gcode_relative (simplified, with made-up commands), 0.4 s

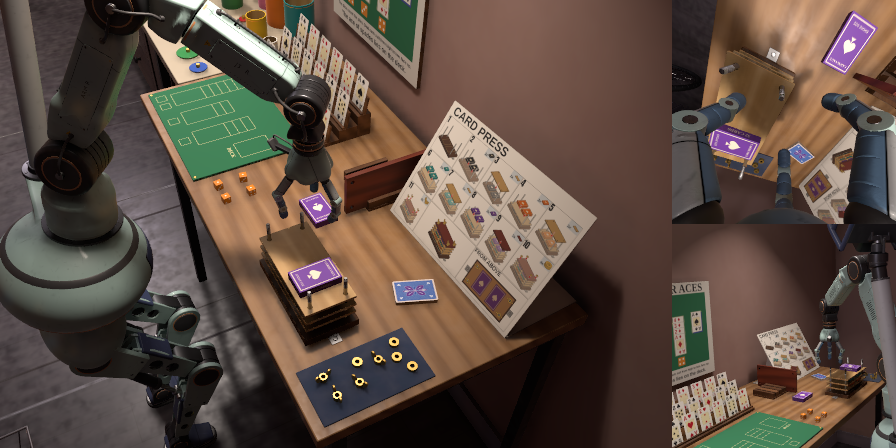R 361 -256 166, -1 1 -100, 100 -7 -1, 94, tips 0 -56 147, 48 28 147, -47 27 146. Base. Camera -27 -1146 1079, 32 63 -71, 89 -45 0

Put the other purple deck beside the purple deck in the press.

G91 G1 X14.5 Y36.1 Z1.7 A-0.3 B-0.3 C-31.2 S94.6
